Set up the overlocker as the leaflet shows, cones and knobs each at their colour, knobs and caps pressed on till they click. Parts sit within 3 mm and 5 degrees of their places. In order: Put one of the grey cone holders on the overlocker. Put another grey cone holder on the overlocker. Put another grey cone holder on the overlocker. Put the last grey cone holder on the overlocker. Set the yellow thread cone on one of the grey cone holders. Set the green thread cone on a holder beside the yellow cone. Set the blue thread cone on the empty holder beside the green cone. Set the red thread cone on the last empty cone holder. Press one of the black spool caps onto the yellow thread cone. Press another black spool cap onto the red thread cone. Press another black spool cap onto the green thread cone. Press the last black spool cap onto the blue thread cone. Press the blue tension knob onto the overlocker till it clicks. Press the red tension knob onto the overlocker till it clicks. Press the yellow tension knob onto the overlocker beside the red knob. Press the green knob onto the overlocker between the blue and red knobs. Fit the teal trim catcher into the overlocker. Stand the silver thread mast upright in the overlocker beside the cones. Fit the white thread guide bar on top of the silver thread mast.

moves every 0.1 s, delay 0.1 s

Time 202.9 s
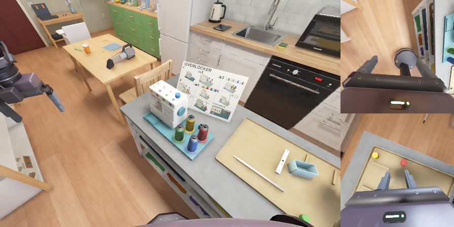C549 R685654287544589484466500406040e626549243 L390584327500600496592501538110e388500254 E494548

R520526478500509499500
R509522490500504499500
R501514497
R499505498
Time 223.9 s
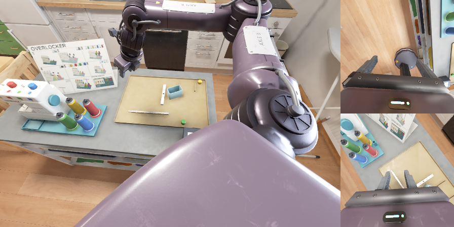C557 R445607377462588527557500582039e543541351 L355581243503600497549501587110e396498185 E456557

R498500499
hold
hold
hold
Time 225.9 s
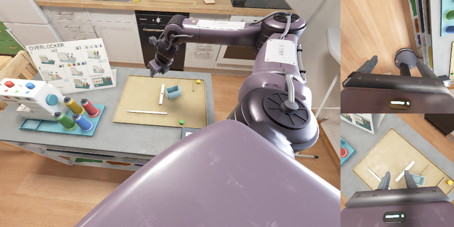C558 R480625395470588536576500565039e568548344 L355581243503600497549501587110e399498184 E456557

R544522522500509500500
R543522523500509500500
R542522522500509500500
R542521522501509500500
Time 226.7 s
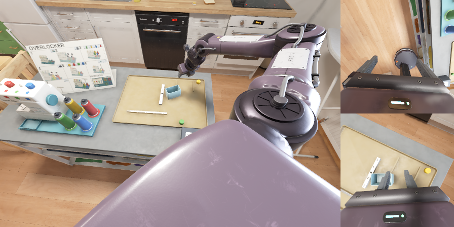C558 R518645416480588542591501542039e579551336 L355581243503600497549501587110e398498185 E456557

R542522522500509500500
R542522521500509500500e491504507
R539521519501508500500e489504508
R534518517501507500500
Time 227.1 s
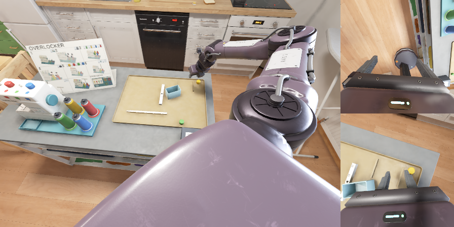C558 R537656426486588545596500529039e577553338 L355581243503600497549501587110e398498184 E456557

R525516512500506500500
R516513506500504500500
R508507502
hold
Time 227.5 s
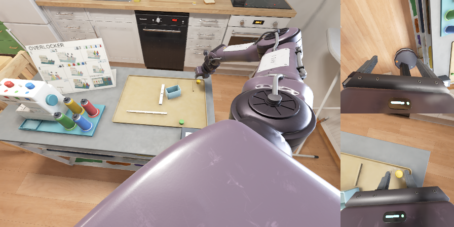C558 R547663431489588545598501522039e573556340 L355581243503600497549501587110e398498184 E456557

hold
hold
hold
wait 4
R500506498
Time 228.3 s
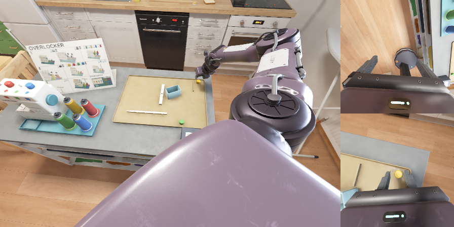C558 R547663431489588546598500522039e572556340 L355581243503600497549501587110e398498184 E456557

R501513497
R500518497
R500520498
R500517498
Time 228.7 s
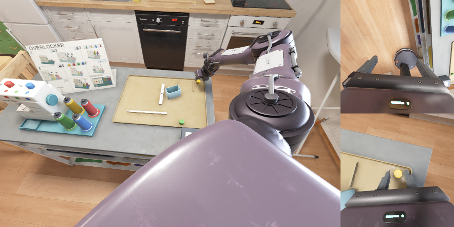C558 R547668431489588546598501522039e570558342 L355581243503600497549501587110e398498185 E456557

R501511498
hold
R500500499
hold
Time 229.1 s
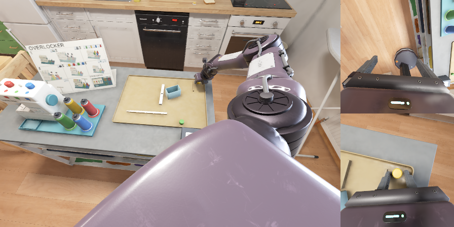C558 R547674430489588545598501522039e567562342 L355581243503600497549501587110e398498184 E456557

R499499498501500499460
R500498498
R500498499500500500500
hold
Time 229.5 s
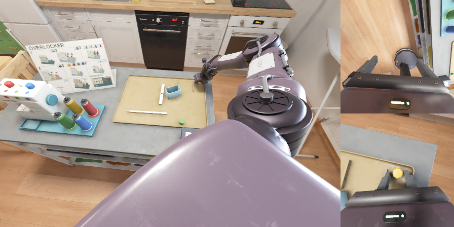C558 R547674430490588546598499522039e567562343 L355581243503600497549501587110e398498184 E456557

hold
hold
hold
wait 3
R499487497
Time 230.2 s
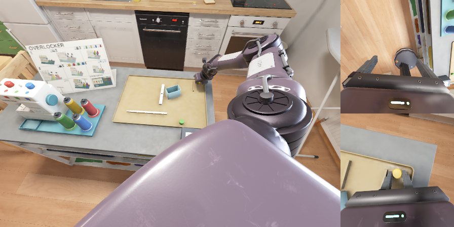C558 R547674430490588546598500522027e567562343 L355581243503600497549501587110e398498184 E456557

R496475495500499500500
R487465490500497500500
R477461482500494500500
R469464476500492500500
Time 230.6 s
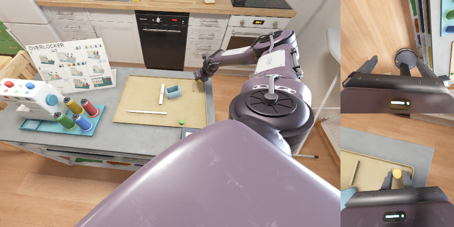C558 R544665428489588546597500524027e573556340 L355581243503600497549501587110e398498184 E456557

R463470472500491500500
R458475470500490500500
R457479469499489500500
R458480469499489500500
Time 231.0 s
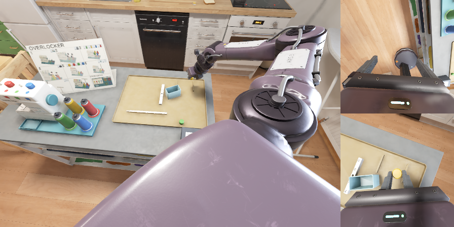C558 R528651417483588544593500537027e581552335 L355581243503600497549501587110e398498185 E456557

R458480469500489500500
R458480468500489500500
R458480468500490500500
R458480468500490500500
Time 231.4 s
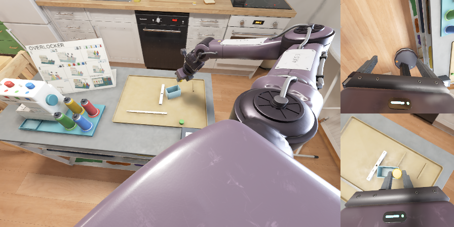C558 R510643404476588540585500552027e582551334 L355581243503600497549501587110e398498185 E456557

R458480469500489500500
R458480469500489500500e485497512
R458480468500489500500e482495514
R458480468500489500500
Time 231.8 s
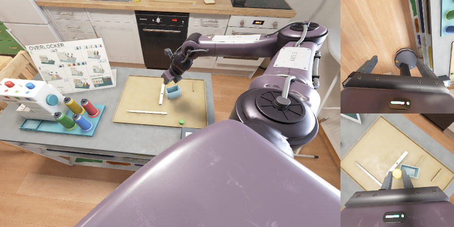C558 R491635390470588536576499565027e578550337 L355581243503600497549501587110e398498185 E456557

R459480468499490500500
R459480468499490500500
R459480468500489500500
R459480469500489501500
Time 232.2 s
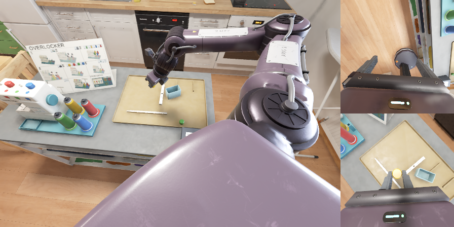C558 R472626377465588530564500577027e569548343 L355581243503600497549501587110e399498185 E456557

R459480468500490501500
R459480468500490500500e461489513
R459480468500489500500
R459480469500489500500
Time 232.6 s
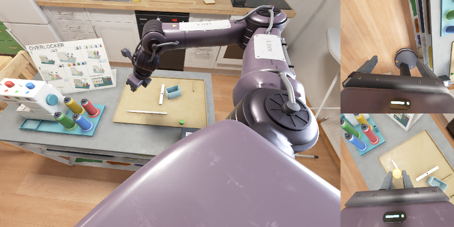C558 R453617363460588524551500586027e555545349 L355581243503600497549501587110e399498185 E456557

R460480468500490500500
R461480469500490500500
R463481471500490500500
R471485477500492500500
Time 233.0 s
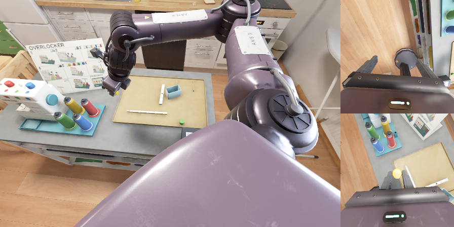C558 R435608350457588517536500593027e538541352 L355581243503600497549501587110e399498185 E456557

R480489484500495501500
R492495492500497501500
R500498498
R502499500
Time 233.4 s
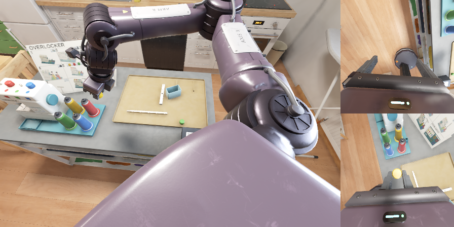C557 R425604342455588514528499596027e528539352 L355581243503600497549501587110e399498185 E456557

hold
hold
hold
R502500500
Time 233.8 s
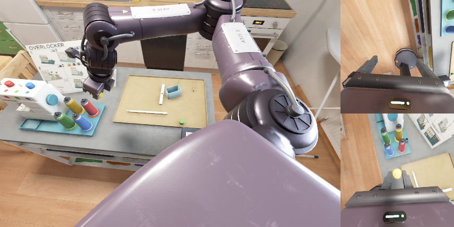C558 R425604342455588513528500596027e528539351 L355581243503600497549501587110e399498184 E456557

hold
R502500500
hold
hold
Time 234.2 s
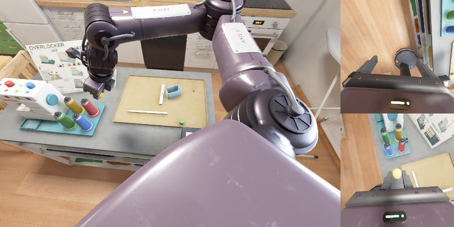C557 R425604343455588514528500596027e528539351 L355581243503600497549501587110e399498184 E456557

hold
B502503498
B507509495
B512515492
B516520489
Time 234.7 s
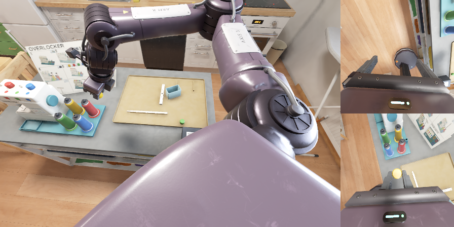C557 R425604343454588513528500596027e527539352 L355580243502600497549501587110e399498184 E456557

B521526486
B525531483
B529536480
B532540477
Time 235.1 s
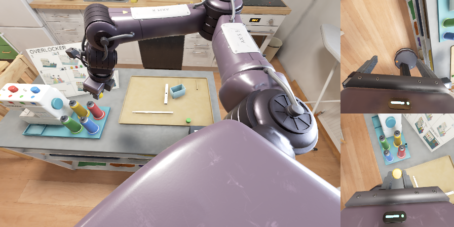C557 R425604343455588513528500596027e529539352 L355581243503600497549501587110e401498184 E456557

B535544475
B538547473
B541549472
B543551471
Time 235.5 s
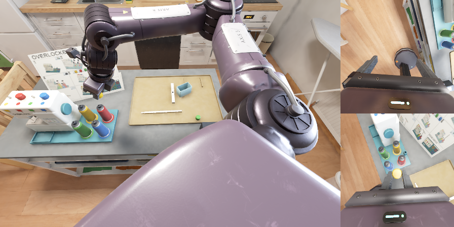C557 R425604343455588514528500596027e530539352 L355581243503600497549501587110e402498184 E456557

B544553470
B544554469
B544554469
B544553470
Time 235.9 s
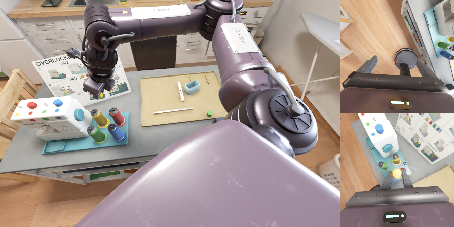C557 R425604343455588513528500596027e531539352 L355581243503600497549501587110e404498184 E456557

B543552470
B541550471
B539548473
B537545475
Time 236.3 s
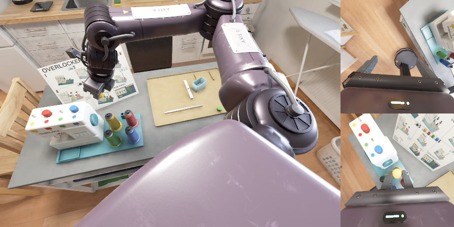C557 R426604343455588514528499596027e531539352 L356581243503600497549501587110e403498184 E456557

B534541477
B530537479
B526533481
B522528484
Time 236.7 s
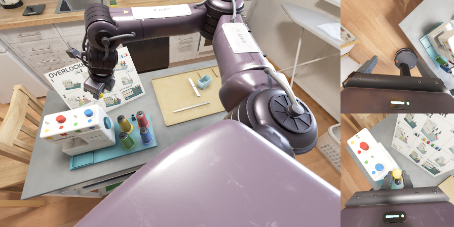C557 R426604343455588514528499596027e531539352 L356581243503600497549501587110e403497184 E456557

B518523487
R503499500 B514517490
B509511494
B504505497
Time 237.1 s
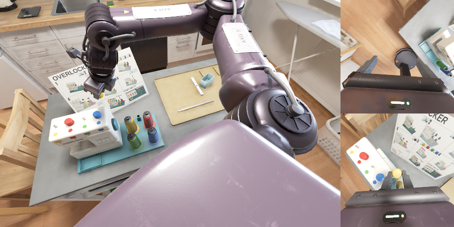C557 R426604343455588514528499596027e530539352 L356581243503600497549501587110e401497184 E456557

hold
hold
hold
hold
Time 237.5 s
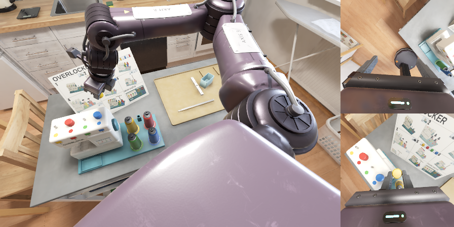C557 R426604343455588514528500596027e528539351 L356581243503600497549501587110e399497184 E456557

hold
hold
hold
hold
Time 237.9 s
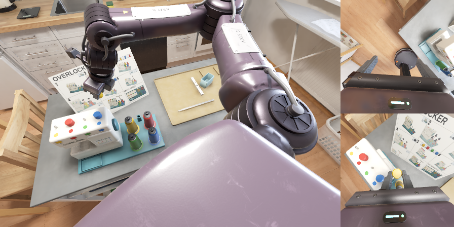C558 R425604343455588513528500596027e529539351 L355581243503600497549501587110e399498185 E456557

hold
R493498493500498500500
R483497486500495500500
R472496478500493500500
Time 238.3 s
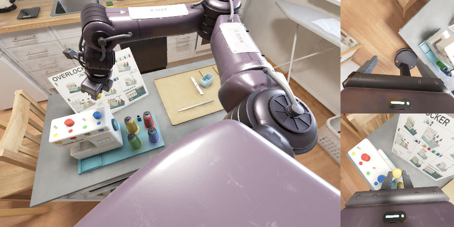C558 R423604341455588512526500597027e526539351 L355581243503600497549501587110e399498184 E456557

R464495472500491500500
R461494468500490500500
R461494467500489501500
R461495468500489501500
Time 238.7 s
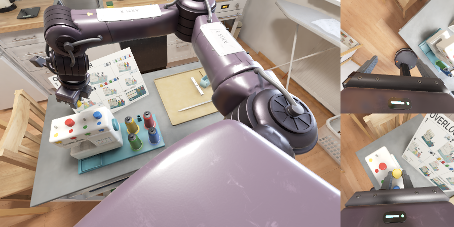C557 R407602328454588506512500599027e512538348 L355581243503600497549501587110e399498185 E456557

R462499469500490501500
R466509472500491500500
R472519476500492500500
R483521486500495501500
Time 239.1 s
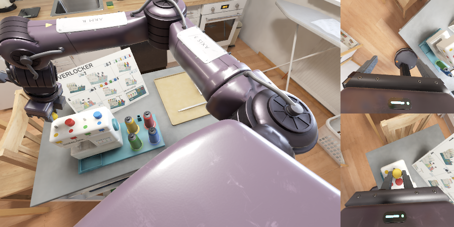C557 R390604315454589498496500600027e494538340 L356581243503600497549501587110e399498185 E456557

R495519495e493509496
R502511501e498504499
hold
R503499500
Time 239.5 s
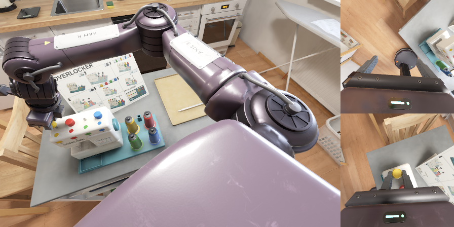C557 R387611313453588497493500600027e490541337 L356581243503600497549501587110e400498185 E456557

hold
hold
R501501500
R502503501
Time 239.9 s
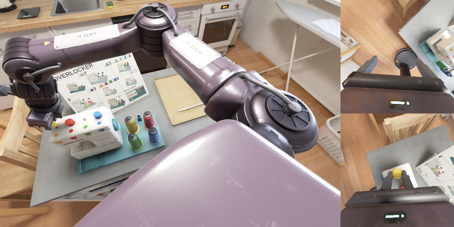C557 R387611313453588497493500600027e490541338 L356581243503600497549501587110e400498185 E456557

R503504501
R503503501
R502503500
R501504499
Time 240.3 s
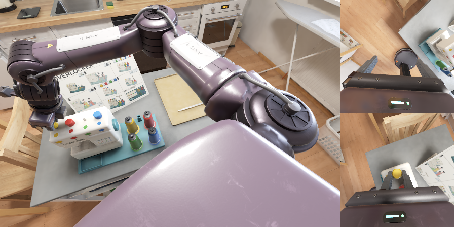C557 R387613313453588497493500600027e490542338 L356581243503600497549501587110e399498185 E456557

R501504499
R502503500
hold
hold
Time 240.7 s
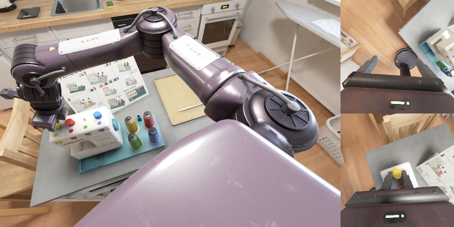C557 R387615313453588497493500600027e490543338 L356581243503600497549501587110e399498185 E456557

hold
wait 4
R502503500
R502507500
R502508500
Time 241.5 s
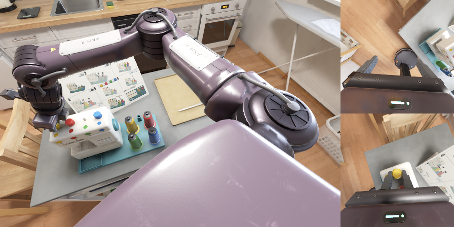C557 R387616313453588497493500600027e490543338 L356581243503600497549501587110e399498185 E456557

R503511500
hold
R502510500
R502503499
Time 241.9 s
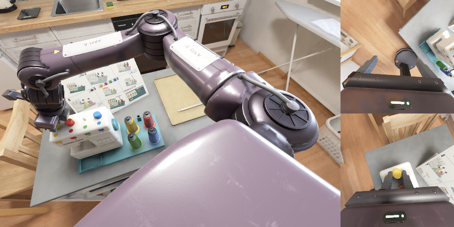C557 R386616314451587497494500600027e490545339 L355581243503600497549501587110e399498185 E456557

R502497499
R502496499
hold
hold
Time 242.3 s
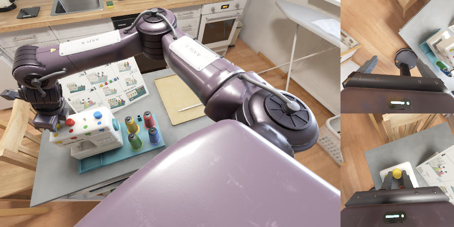C558 R387616313454589497494500600027e490544338 L356581243503600497549501587110e400498185 E456557

hold
hold
R502499500500500500500
hold
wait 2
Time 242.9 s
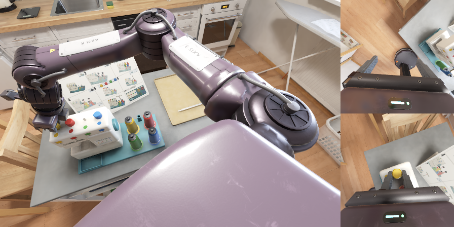C557 R387616313454589497494500600027e490544337 L356581243503600497549501587110e400498184 E456557

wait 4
R502499500500500500513
hold
hold
hold
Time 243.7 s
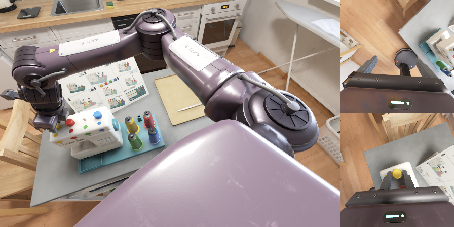C557 R387616313454589498494499600038e490544338 L356581243503600497549501587110e399498185 E456557

hold
R502492500
R502479499499500501500
R503464499
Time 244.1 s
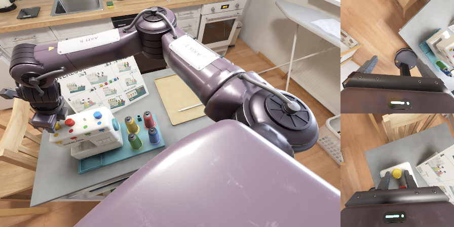C557 R387614313454589497494500600040e490543337 L356581243503600497549501587110e400498185 E456557

R503453500
R511454506500503500500
R524462514500507500500
R536478522500510500500
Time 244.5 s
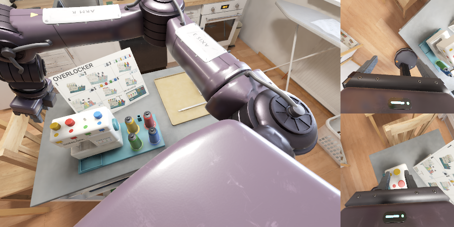C557 R390595315453588498497500600040e493535339 L356581243503600497549501587110e400498185 E456557

R543497527500512500500
R546511529500514500500
R546516528500514499500
R545517527500514499500
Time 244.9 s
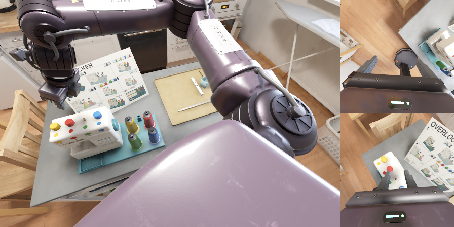C558 R408595327453588508516500599040e508534346 L356581243503600497549501587110e399498184 E456557

R545517527500514500500e539509511
R545517527500513500500e540506508
R546517527500513500500e538508505
R547517527500514500500
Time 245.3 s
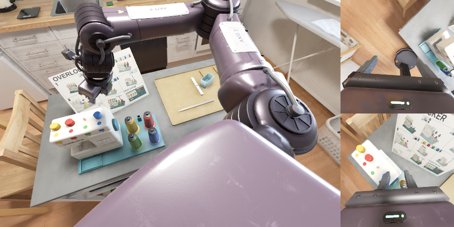C557 R428603339456588517537500593040e526538351 L355581243503600497549501587110e399498185 E456557

R547517526500514499500
R547517525500514499500
R547517525500514500500
R548517524500513500500
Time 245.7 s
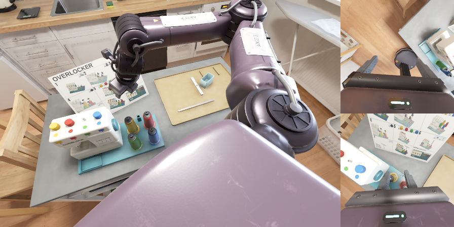C558 R448610350461588526556500583040e544543351 L355581243503600497549501587110e399498184 E456557

R548517522500513500500
R548517521500514500500
R548517521500514500500
R549517520500514500500
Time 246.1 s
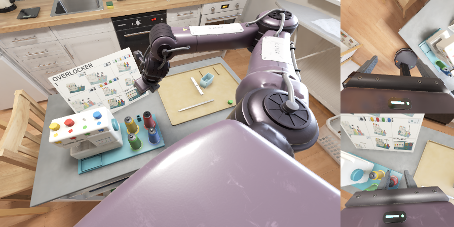C558 R470618361467588534572500569040e563547346 L355581243503600497549501587110e399498185 E456557

R550517518500514499500
R550517517500514499500
R549517516500514500500
R550516516500514500500
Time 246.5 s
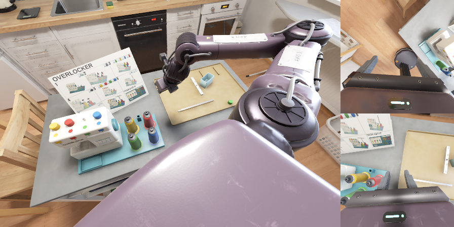C557 R491626369476589540585500552040e579549336 L355581243503600497549501587110e399498185 E456557

R551516514500514500500
R552517513501514500500e525500473
R552517512501514500500e522500474
R551516510500514500500e518499476
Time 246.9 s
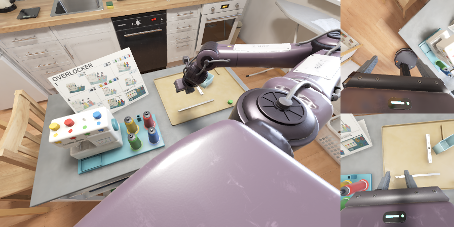C557 R514634375485588544595500533040e592549324 L355581243503600497549501587110e398498185 E456557

R552517509500514500500
R552516508500514500500
R553516507500514500500
R552516506500513500500e510498483
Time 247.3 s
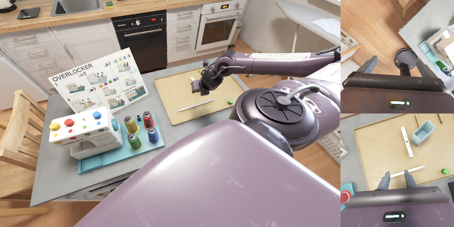C557 R537642380495588546599500511040e599547313 L355581243503600497549501587110e398498185 E456557

R552517505500513500500e507499484
R552516506501514500500e505498488
R552516506501514500500e504498493
R552516505500513500500e503500495
